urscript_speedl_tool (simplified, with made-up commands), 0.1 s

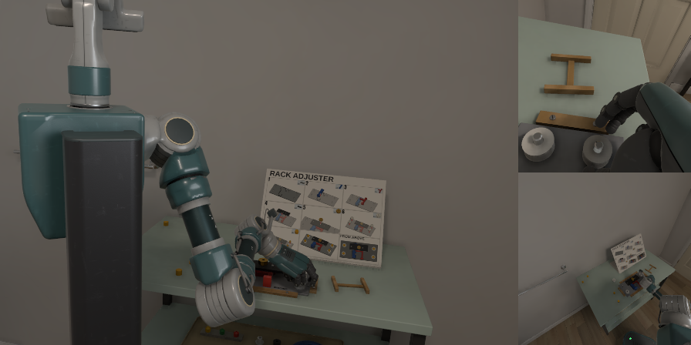R 156 586 1150, 25 89 39, 91 -8 -40, 44, tips 15 16 125, 24 74 125, 7 75 126, -10 41 61, -22 40 56. Base. Camera 1478, 2 23 97, 100 -7 0

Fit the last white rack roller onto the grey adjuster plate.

speedl(in_tool([0.106, -0.123, -0.102, 0.31, 0.30, -0.42]), a=5)
rq_move(93)
set_thumb([0.001, 0.019, 0.005])
set_index([0.000, 0.000, 0.000])
set_middle([0.000, 0.000, 0.000])
set_ring([0.000, 0.000, 0.000])
set_little([0.000, 0.000, 0.000])
set_base([0.000, 0.000, 0.00])
